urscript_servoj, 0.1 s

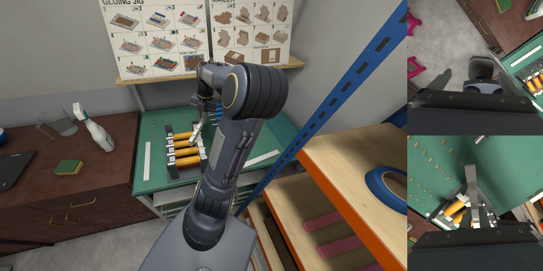R joints 74 -3 28 95 -6 78 33, 277 -475 191, 2 15 -99, -98 -19 -5, 16. L joints -27 25 0 49 -19 114 20, 458 145 391, 0 0 -100, 0 -100 0, 110. Torso joints 477. Base. Head -58 49. Camera 13 -67 638, 35 -56 -75, -85 -53 0
servoj([1.2930, -0.0574, 0.4880, 1.6616, -0.0982, 1.3670, 0.5772]) # right
rq_move(218) # right
servoj([-0.4739, 0.4438, -0.0065, 0.8475, -0.3393, 1.9920, 0.3502]) # left
rq_move(0) # left
set_torso([0.477])
set_base([0.000, 0.000, 0.0000])
set_head([-1.0107, 0.8536])

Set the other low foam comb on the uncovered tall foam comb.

servoj([1.2021, -0.0722, 0.5655, 1.6983, -0.1367, 1.3878, 0.6007]) # right
rq_move(223) # right
set_base([0.000, 0.000, 0.0003])
set_head([-1.0085, 0.8518])
